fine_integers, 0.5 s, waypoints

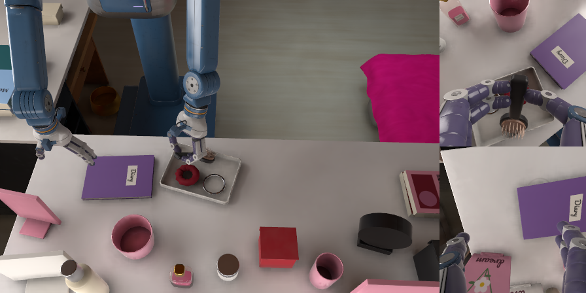R 629 -131 127, 0 -1 -100, 4 100 -1, 126, tips 0 -75 146, 12 74 147, -12 74 147. L 627 208 138, 39 -23 -89, -61 -79 -6, 16, tips 0 23 130, 12 -9 131, -12 -9 131. Camera 1183 334 1034, -55 -2 -83, -3 100 -1
62851,-13071,12710,556,31402,-228,12610,0,-7491,14558,1151,7367,14672,-1151,7367,14672,62720,20804,13813,27988,-9853,6922,1561,0,2334,13001,1151,-924,13137,-1152,-949,13143

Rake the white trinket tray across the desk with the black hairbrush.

62869,-13068,12703,559,31391,-236,12610,0,-7487,14559,1151,7360,14675,-1152,7360,14675,60069,20474,13741,27947,-9817,6869,65,0,324,11930,1152,626,12164,-1151,650,12099
